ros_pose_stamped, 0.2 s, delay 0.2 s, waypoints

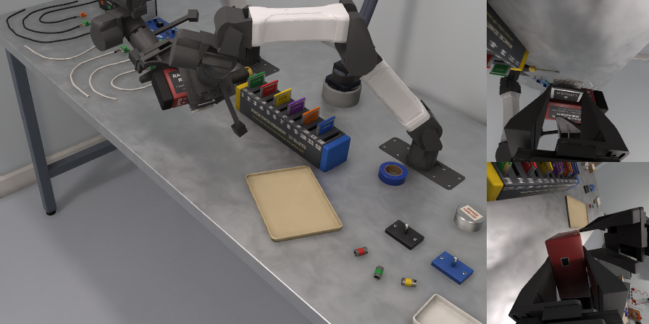R 393 -130 152, -7 85 -52, 19 53 83, 49. L 418 -49 126, -22 -67 -71, 96 -27 -4, 53. Camera 1086 799 839, -53 -57 -63, -75 66 4
right_pose: {position: {x: 0.3929, y: -0.1305, z: 0.1516}, orientation: {x: -0.067, y: -0.870, z: -0.482, w: 0.080}}
right_gripper: {position: 0.0487}
left_pose: {position: {x: 0.4182, y: -0.0487, z: 0.1259}, orientation: {x: 0.733, y: 0.562, z: -0.316, w: 0.215}}
left_gripper: {position: 0.0528}

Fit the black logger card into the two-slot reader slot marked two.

right_pose: {position: {x: 0.3996, y: -0.1328, z: 0.1481}, orientation: {x: -0.060, y: -0.875, z: -0.476, w: 0.059}}
right_gripper: {position: 0.0390}
left_pose: {position: {x: 0.4262, y: -0.0516, z: 0.1220}, orientation: {x: 0.738, y: 0.555, z: -0.306, w: 0.231}}
left_gripper: {position: 0.0431}
